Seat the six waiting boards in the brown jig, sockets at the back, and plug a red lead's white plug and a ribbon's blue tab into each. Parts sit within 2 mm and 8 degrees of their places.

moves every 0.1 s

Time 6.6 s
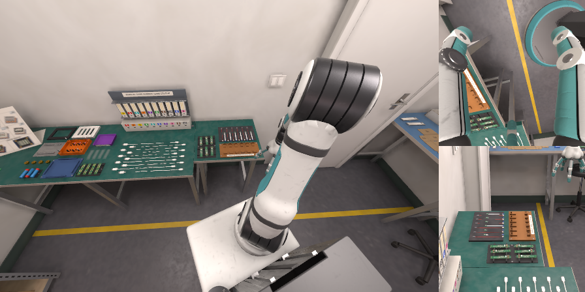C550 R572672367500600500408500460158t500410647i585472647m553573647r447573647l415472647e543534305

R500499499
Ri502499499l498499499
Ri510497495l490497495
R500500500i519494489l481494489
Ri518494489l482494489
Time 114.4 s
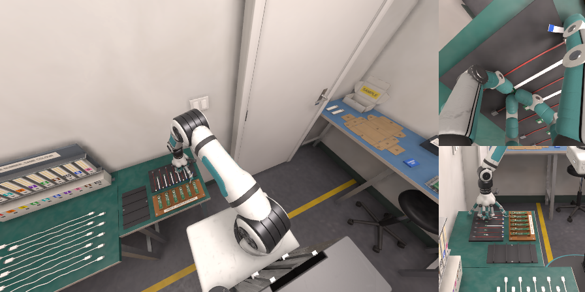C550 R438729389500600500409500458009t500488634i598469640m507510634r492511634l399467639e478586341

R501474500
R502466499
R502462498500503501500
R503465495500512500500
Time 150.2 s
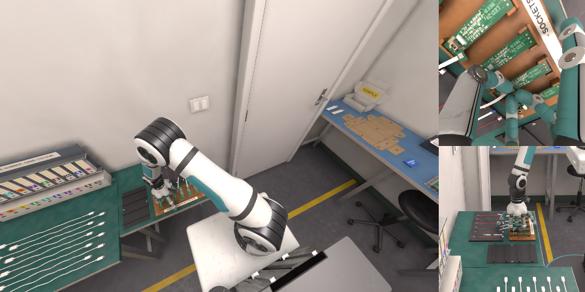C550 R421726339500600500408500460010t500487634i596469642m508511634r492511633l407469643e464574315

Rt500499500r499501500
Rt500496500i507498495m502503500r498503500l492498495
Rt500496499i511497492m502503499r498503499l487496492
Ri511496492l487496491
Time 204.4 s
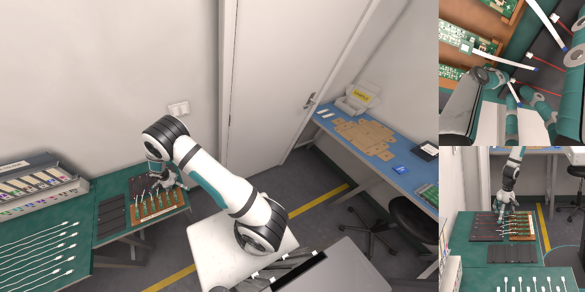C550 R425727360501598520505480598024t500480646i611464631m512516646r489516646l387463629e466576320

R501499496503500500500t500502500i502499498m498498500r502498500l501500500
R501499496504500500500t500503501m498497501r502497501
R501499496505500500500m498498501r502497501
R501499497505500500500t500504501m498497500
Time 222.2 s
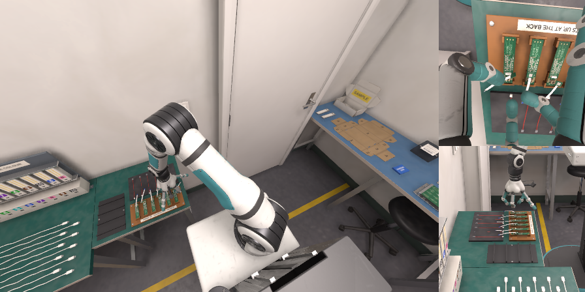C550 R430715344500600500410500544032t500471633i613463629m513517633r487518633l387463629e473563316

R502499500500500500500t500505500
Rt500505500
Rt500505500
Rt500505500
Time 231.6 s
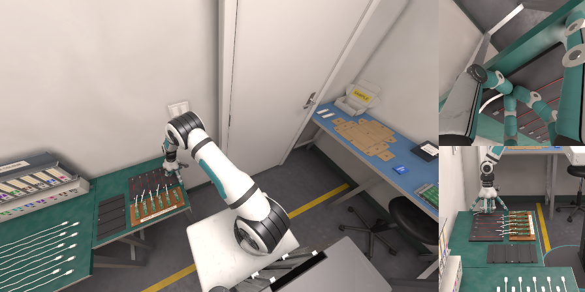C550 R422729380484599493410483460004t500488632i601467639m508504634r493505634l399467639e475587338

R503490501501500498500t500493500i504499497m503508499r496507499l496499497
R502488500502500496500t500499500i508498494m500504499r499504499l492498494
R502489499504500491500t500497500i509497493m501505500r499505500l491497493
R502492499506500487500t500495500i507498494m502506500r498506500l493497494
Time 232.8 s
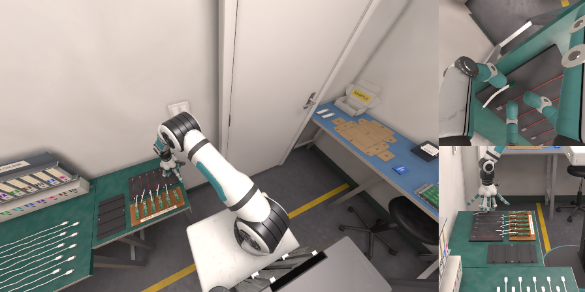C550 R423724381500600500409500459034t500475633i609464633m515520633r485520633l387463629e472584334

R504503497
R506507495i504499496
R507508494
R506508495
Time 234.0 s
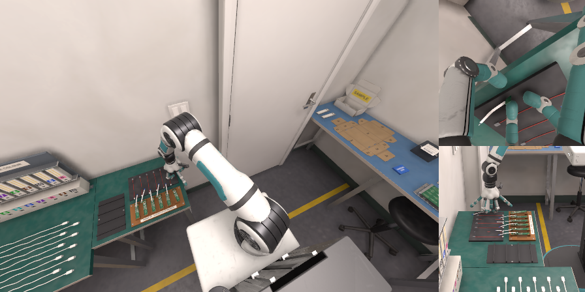C550 R428729379500600500409500459034t500475633i613463629m515520633r485520633l387463629e473586335

R503500501
R503500500
R503500500
hold
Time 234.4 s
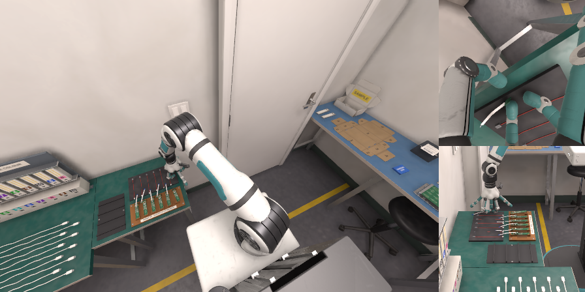C550 R429730380500600500409500459034t500475633i613463629m515520633r485520633l387463629e473586336

R501497499
R500494499
R499492499
R498492500t500502500m499498500r501498500
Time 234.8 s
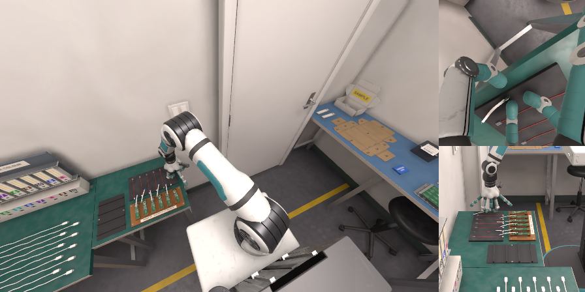C550 R428728379500600500409500459034t500475633i613463629m515520633r485520633l387463629e473584335

R495492501t500505500m497496500r503496500
R492492503m497496500r503496500
R491493503t500505500m497496500r503496500
R492494502t500500499m499499499r501499499
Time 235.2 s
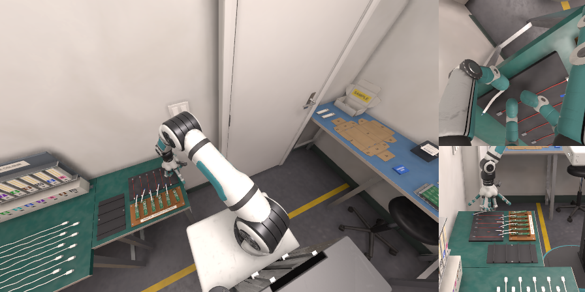C550 R425725380500600500409500459024t500480633i613463629m512516633r488516633l387463629e472584334

R495496502t500502498i497501503m498498498r502498498l502501502
R500498500t500502500i500500499m499498500r501498500l500500499
Rt500502500i499500501m499499500r501499500l500501500
Ri496501503m499499499r501499499l504501503
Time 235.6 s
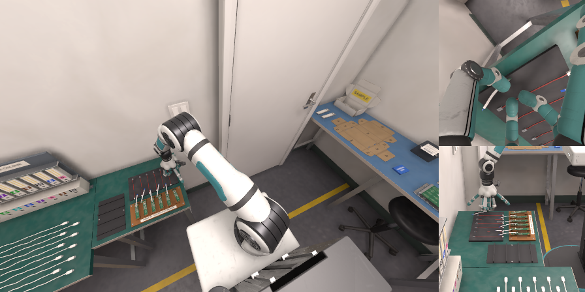C550 R424724381500600500409500459020t500482632i611464630m511514632r490514632l389464630e472585334

Rt500500501i501500499m499500500r500499500l499500499
Rt500501500i501500500m499499500r500499500l499500500
Rt500502499i497501503m499498499r501499499l503501503
Rt500500501i501500499m500500501r500500501l499499499
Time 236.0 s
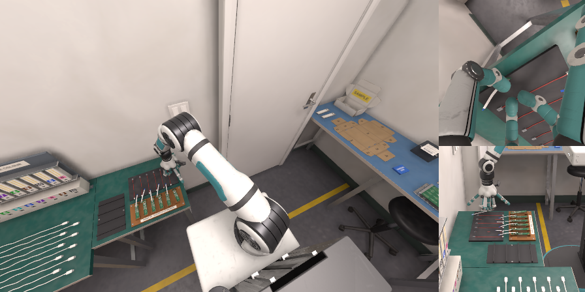C550 R424724381500600500409500459017t500483632i612464630m509513632r490513632l389464631e472585334

hold
Rt500499501l497499497
hold
Ri502499498
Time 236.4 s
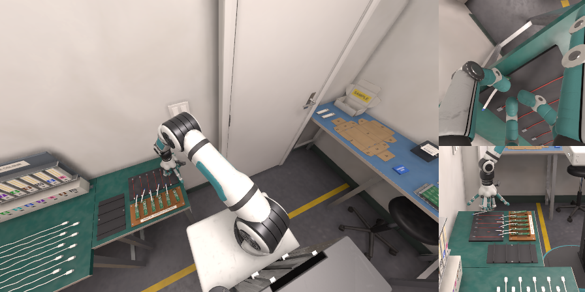C550 R424724381500600500409500459018t500483633i609465632m510514633r490514633l388463630e472585334

hold
hold
Ri504499496
hold
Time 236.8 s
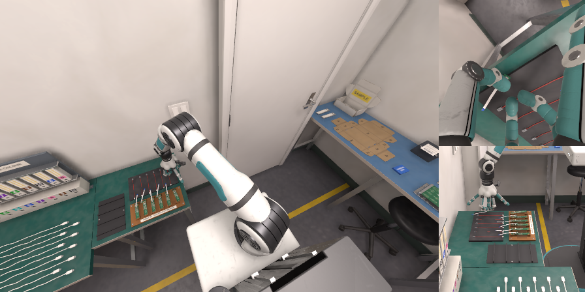C550 R424724381500600500409500459018t500483633i609465633m510514633r490514633l387463629e472585334

hold
Ri502499498
hold
hold
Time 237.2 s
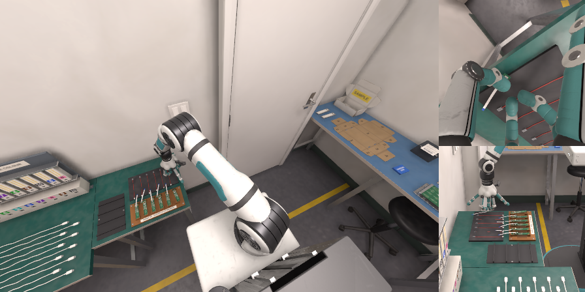C550 R424724381500600500409500459018t500483633i609465633m510514633r490514633l387463629e472585334

Ri504499496
hold
hold
hold
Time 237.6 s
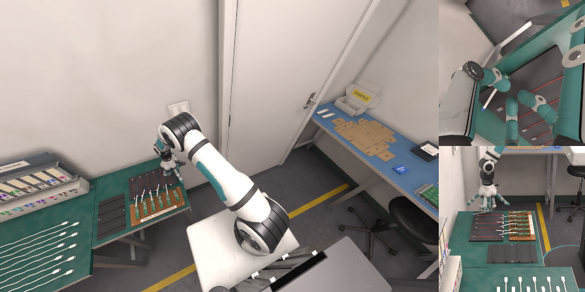C550 R424724381500600500409500459018t500483633i610465632m510514633r490514633l387463629e472585334

hold
R503486495t500499500m501501500r500501500
R506475487500500501500t500497500m502503500r499502500
R511478473499500503500
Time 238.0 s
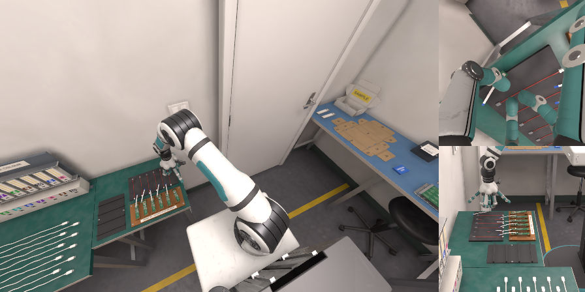C550 R425719378500600500409500459020t500482633i610465632m510515633r490515633l387463629e474579332

R515489461497500505500
R516495455497500507500r499501500
R517498453497500508500
R518499451496500507500
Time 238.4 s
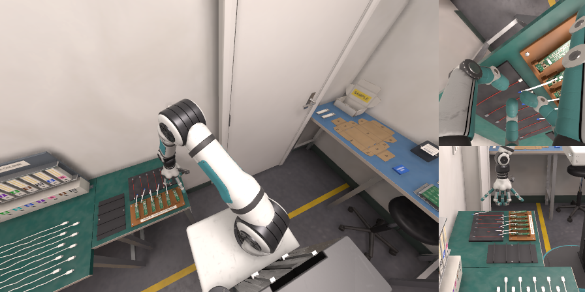C550 R431716359490599497409489460024t500480633i610465632m512516633r488516633l387463629e477567326

R517499452496500507500
R514500459496500507500
R513502466497500506500
R511505472498500504500
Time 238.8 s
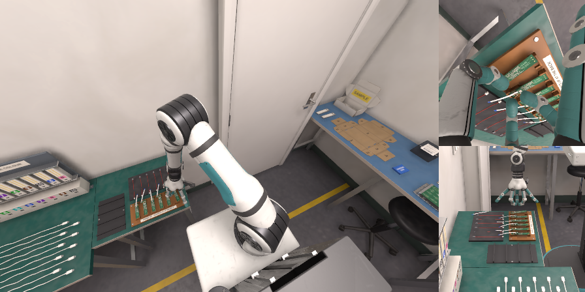C550 R437717341480598492411479460024t500480633i610465632m512516633r488516633l387463629e479561321

R507514482498500502500
R503519492
R502513498
R502503499500500501500
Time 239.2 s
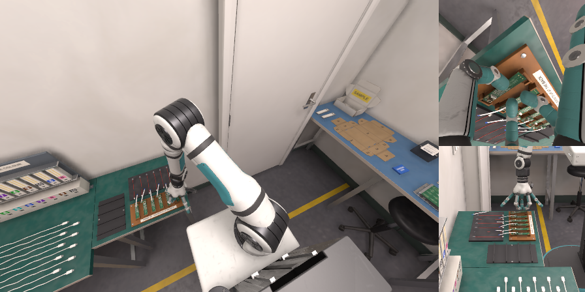C550 R438723336479597490411477461024t500480633i610465632m512516633r488516633l387463629e476565322

hold
hold
R501505500
R500510499
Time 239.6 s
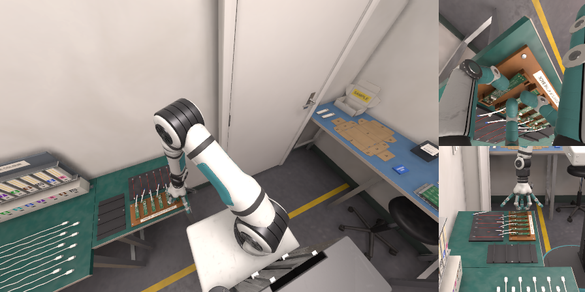C550 R438723336478597490411476461024t500480633i610465632m512516633r488516633l387463629e476566323

R500509499
R499505499
R498502498
R498500498
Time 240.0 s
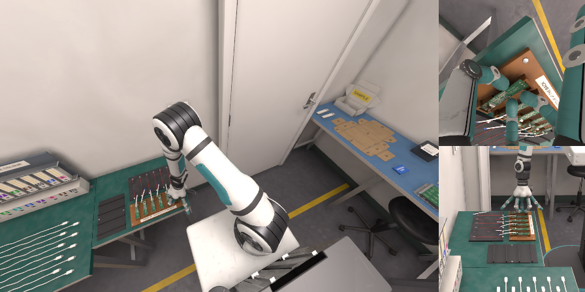C550 R437727336478597490411476461024t500480633i610465632m512516633r488516633l387463629e474568324

R498499498
R499499498
R499499498
R498499498
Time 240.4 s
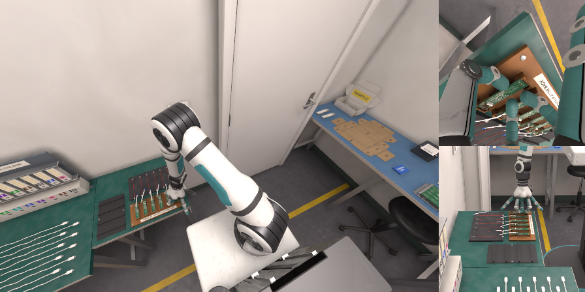C550 R436727335478597490411476461024t500480633i610465632m512516633r488516633l387463629e473568323

R498499498
R498499498
hold
hold
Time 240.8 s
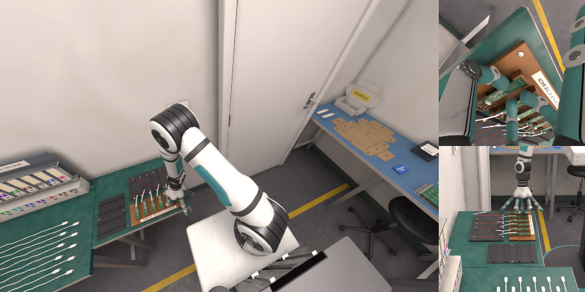C550 R435727334478597490411476461024t500480633i610465632m512516633r488516633l387463629e473569322

hold
R503496501
R505493502
R505487501
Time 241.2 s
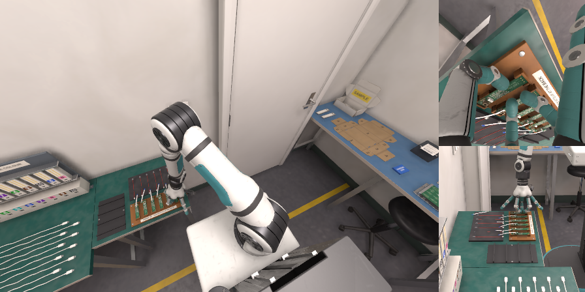C550 R436726335478597490411476461024t500480633i610465632m512516633r488516633l387463629e474567322

R503482503t500502500m499498500r501498500
R498483514501498499500t500501499i503499497m499499499r501499499
R495489525501496498500t500503498i501500499m498497498r502497498l504501504
R493493534501494496500t500501500i503499497m500499500r500499500l500500501
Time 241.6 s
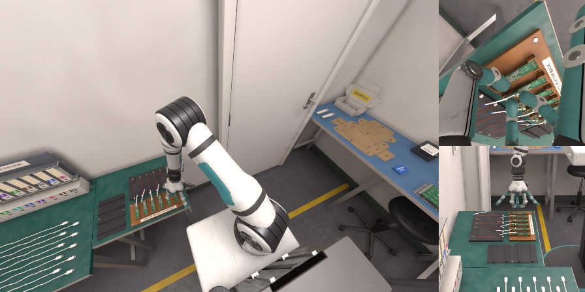C550 R435719341480597491412478458021t500482632i609465632m511515632r489515632l388463629e477564323

R492496541502493495500t500502499i502499498m499498499r501499499l502501501
R492497546503493496500t500502499i499500500m499498499r501498499l503501503
R491497546503492496500t500500501i504499496m500500501r501500500l498499498
R491496546503492496500t500501500i503499497m499499500r501499500l498499498
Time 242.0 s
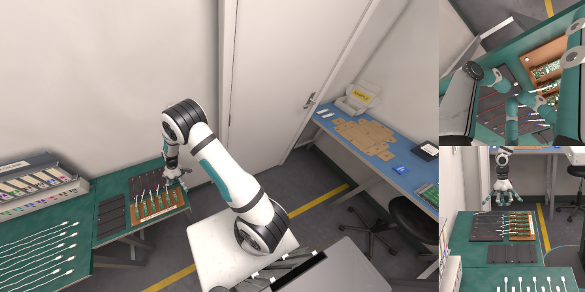C550 R430718363488599492417486446017t500483632i607465634m510514632r490513631l390464632e478569329

R491497545503493496500t500499501i506498494m501501501r499501501l496499496
R491500542503494496500i505498495m500500501r500500501
R491505537503494497500l496499496
R493511528503496498500l497499498
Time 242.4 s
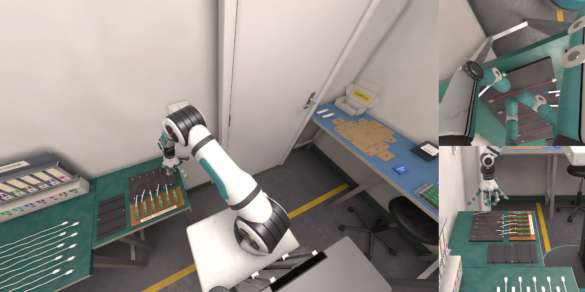C550 R426720381494600495422492438018t500483632i609465633m510514633r490514632l390464632e476579335

R495517517i502499498
R497514507i502499498l498499498
R499505502
Ri504499496
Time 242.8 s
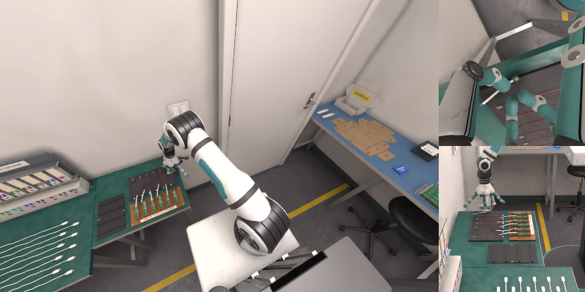C550 R425724385495600496422494438018t500483632i608465633m510514633r490514633l387463629e475586337

hold
hold
R502502498i502499498
R503506496
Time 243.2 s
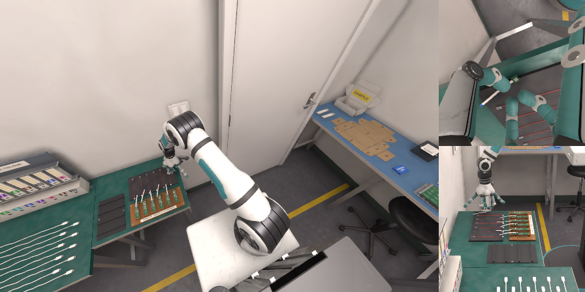C550 R425725385495600496422494438018t500483632i609465633m510514633r490514633l387463629e475586338

R504508495
R504508495501500499500i504499496
R503507496
R501505498
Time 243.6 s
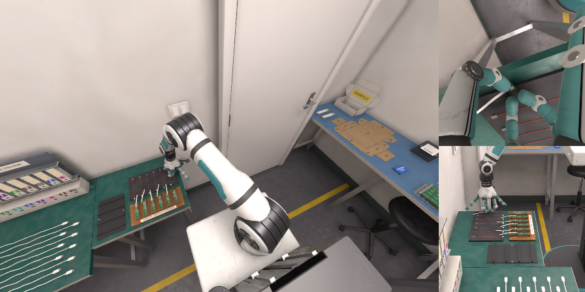C550 R426729383496600497422495438018t500483632i609465633m510514633r490514633l387463629e474588337

R501503500i502499498
R501502500
R502502499
Ri504499496
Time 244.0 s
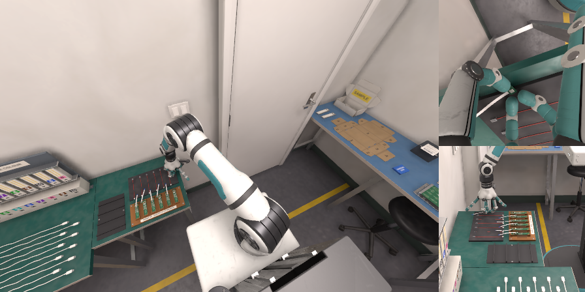C550 R426730383496600497422495438018t500483632i608465633m510514633r490514633l387463629e473589338

hold
R501499500t500502500i505499496m499498500r501498500
Rt500504500m497496500r503496500
Rt500504500m497496500r503496500
Rt500504500m497496500r503496500
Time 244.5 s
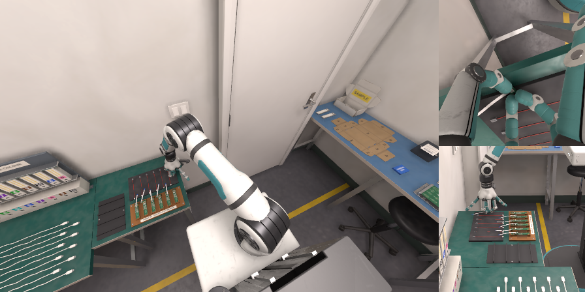C550 R426730383496600497422495438010t500486632i611464631m507510633r493510633l387463629e473589338

Rt500504500m497496500r503496500
Rt500501499m499499499r501499499
Rt500503497i499500500m498498497r502498497l502501502
Ri496501503m498497496r502497496l505502505
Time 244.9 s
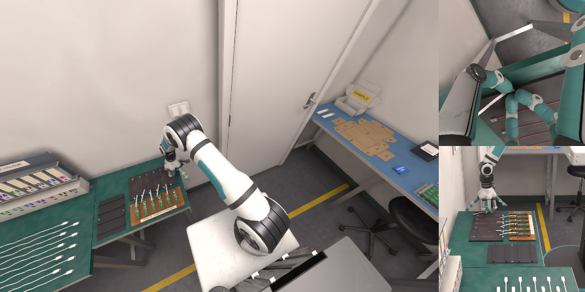C550 R426730383496600497422495438009t500487633i609465632m507510633r493510633l388464630e473589338

Ri495502505l507502506
Ri496501503m498497498r502497498l507502506
Ri498501502m498498498r502498498l506502505
hold
